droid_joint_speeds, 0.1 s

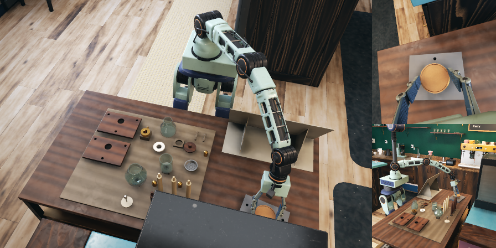R joints -38 77 -9 43 -5 44 40, 690 386 867, 36 0 -93, 1 -100 1, 82. Torso joints 445. Base. Camera 1266 191 2060, -61 -14 -78, -24 97 1

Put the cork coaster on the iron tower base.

[-0.01, 0.02, -0.01, 0.02, 0.00, -0.04, 0.02, 0.47, 0.000, 0.000, 0.000, 0.00]
